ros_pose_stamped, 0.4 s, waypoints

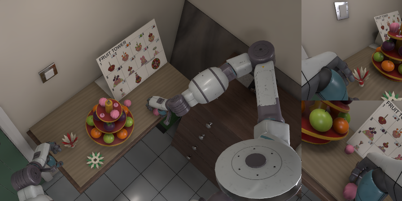R 614 -192 45, 0 -12 -99, 99 12 -1, 50, tips 21 23 153, 30 93 154, 5 93 155. L 720 362 174, -18 -39 -91, -91 42 0, 43, tips 22 -27 153, 30 -90 154, 6 -90 154. Base. Camera 193 463 1577, 28 -39 -88, -70 -71 9
right_pose: {position: {x: 0.6137, y: -0.1918, z: 0.0451}, orientation: {x: 0.662, y: 0.747, z: -0.044, w: 0.041}}
right_gripper: {position: 0.0498}
right_thumb: {thumb_x: 0.0211, thumb_y: 0.0231, thumb_z: 0.1531}
right_index: {index_x: 0.0303, index_y: 0.0931, index_z: 0.1542}
right_middle: {middle_x: 0.0054, middle_y: 0.0935, middle_z: 0.1547}
left_pose: {position: {x: 0.7199, y: 0.3623, z: 0.1736}, orientation: {x: 0.526, y: -0.822, z: 0.118, w: 0.183}}
left_gripper: {position: 0.0428}
left_thumb: {thumb_x: 0.0215, thumb_y: -0.0266, thumb_z: 0.1528}
left_index: {index_x: 0.0299, index_y: -0.0901, index_z: 0.1543}
left_middle: {middle_x: 0.0059, middle_y: -0.0896, middle_z: 0.1543}
base: {forward: 0.0000, left: 0.0000, turn_left: 0.000}

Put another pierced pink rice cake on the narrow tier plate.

right_pose: {position: {x: 0.6137, y: -0.1921, z: 0.0453}, orientation: {x: 0.662, y: 0.747, z: -0.043, w: 0.041}}
right_gripper: {position: 0.0412}
right_thumb: {thumb_x: 0.0211, thumb_y: 0.0291, thumb_z: 0.1531}
right_index: {index_x: 0.0293, index_y: 0.0891, index_z: 0.1542}
right_middle: {middle_x: 0.0054, middle_y: 0.0875, middle_z: 0.1547}
left_pose: {position: {x: 0.7198, y: 0.3622, z: 0.1736}, orientation: {x: 0.526, y: -0.822, z: 0.118, w: 0.183}}
left_gripper: {position: 0.0429}
left_thumb: {thumb_x: 0.0216, thumb_y: -0.0264, thumb_z: 0.1528}
base: {forward: 0.0000, left: -0.0001, turn_left: 0.000}
